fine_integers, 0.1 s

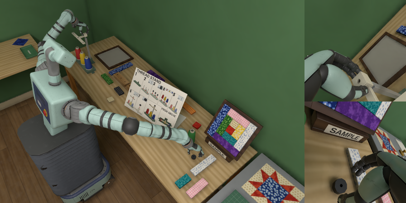R 537 -714 49, 0 0 -100, 63 -78 0, 49, tips 13 9 105, 20 70 105, 6 70 105. L 522 530 283, -1 0 -100, -100 -1 1, 21, tips 12 -22 104, 20 -55 105, 6 -55 105. Base. Camera -134 -1133 1287, 44 53 -72, 78 -63 1
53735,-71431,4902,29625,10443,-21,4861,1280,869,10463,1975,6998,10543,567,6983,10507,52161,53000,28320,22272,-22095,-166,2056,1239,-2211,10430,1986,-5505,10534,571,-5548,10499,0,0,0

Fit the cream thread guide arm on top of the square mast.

53735,-71427,4922,29627,10445,-19,4896,1298,920,10462,1972,7016,10544,565,6944,10529,52156,52996,26578,22355,-21986,-315,568,1446,-4225,9760,1862,-4378,10174,487,-4647,10143,-5,-13,-2
